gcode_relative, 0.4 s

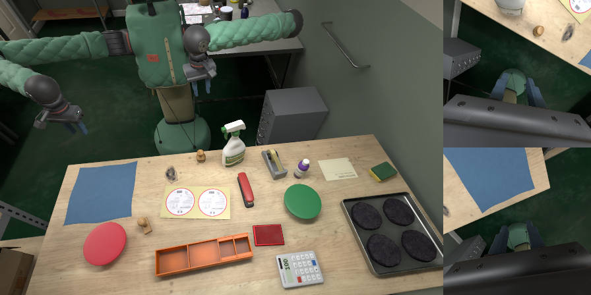R 726 -304 1111, -1 0 -100, -21 -98 0, 38. L 665 195 1190, -1 0 -100, 20 -98 -1, 38. Base. Camera 1356 164 1771, -57 9 -82, 16 99 0

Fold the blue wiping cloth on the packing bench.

T1 G91 G1 X49.2 Y-16.4 Z-23.6 A0.1 B-0.4 C-13.5 S37.6
T2 G91 G1 X60.5 Y-65.2 Z-37.5 A0.0 B-0.1 C13.5 S37.5
